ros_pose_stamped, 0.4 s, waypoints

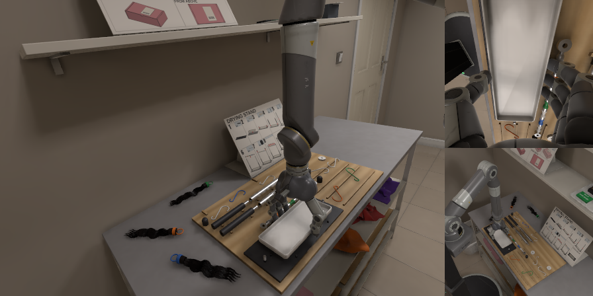R 444 -28 62, 0 0 -100, 95 -32 0, 95, tips 0 -62 177, 30 56 178, 0 56 178, -30 56 178. Base. Camera 314 541 588, 49 -76 -42, -86 -49 -12
pose: {position: {x: 0.4443, y: -0.0277, z: 0.0620}, orientation: {x: -0.813, y: -0.582, z: 0.001, w: 0.000}}
gripper: {position: 0.0954}
thumb: {thumb_x: 0.0000, thumb_y: -0.0623, thumb_z: 0.1766}
index: {index_x: 0.0303, index_y: 0.0564, index_z: 0.1783}
middle: {middle_x: 0.0000, middle_y: 0.0564, middle_z: 0.1783}
ring: {ring_x: -0.0303, ring_y: 0.0563, ring_z: 0.1783}
base: {forward: 0.0000, left: 0.0000, turn_left: 0.000}

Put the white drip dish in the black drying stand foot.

pose: {position: {x: 0.4421, y: -0.0267, z: 0.0558}, orientation: {x: -0.813, y: -0.583, z: 0.000, w: -0.001}}
gripper: {position: 0.0808}
thumb: {thumb_x: 0.0000, thumb_y: -0.0521, thumb_z: 0.1767}
index: {index_x: 0.0303, index_y: 0.0502, index_z: 0.1783}
middle: {middle_x: 0.0000, middle_y: 0.0502, middle_z: 0.1783}
ring: {ring_x: -0.0303, ring_y: 0.0501, ring_z: 0.1783}
